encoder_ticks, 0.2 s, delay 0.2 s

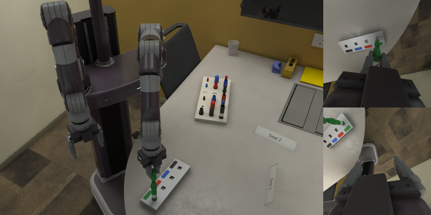R joints 15 4 27 118 0 30 -15, 342 -264 318, 0 0 -100, 0 -100 0, 94. L joints -32 52 20 62 0 47 30, 492 -81 215, 0 0 -100, -3 -100 0, 24. Torso joints 809. Base. Camera 1148 -443 1184, -64 40 -65, 54 84 -1
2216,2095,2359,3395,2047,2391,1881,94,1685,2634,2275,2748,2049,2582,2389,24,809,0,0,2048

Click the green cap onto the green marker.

2216,2095,2359,3395,2047,2391,1881,94,1685,2669,2282,2732,2049,2557,2389,0,809,0,0,2048
